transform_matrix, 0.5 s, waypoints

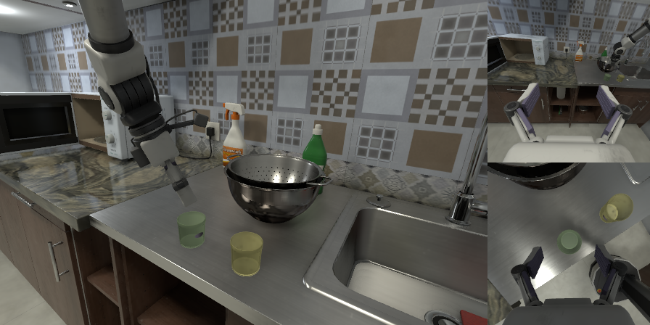R 635 -413 120, 9 -40 -91, -98 -22 0, 88. L 540 276 337, 67 -74 -7, -73 -68 4, 96. Camera 154 -430 327, 94 -20 -29, -20 -98 3
right matrix: 0.197 -0.976 0.090 0.635 -0.891 -0.216 -0.398 -0.413 0.408 -0.001 -0.913 0.120; gripper: 0.088
left matrix: 0.079 -0.735 0.674 0.540 -0.023 -0.677 -0.735 0.276 0.997 0.042 -0.070 0.337; gripper: 0.096

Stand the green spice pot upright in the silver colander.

right matrix: 0.196 -0.976 0.092 0.637 -0.890 -0.217 -0.401 -0.421 0.411 -0.004 -0.912 0.086
left matrix: 0.078 -0.734 0.674 0.540 -0.024 -0.677 -0.735 0.277 0.997 0.041 -0.070 0.337
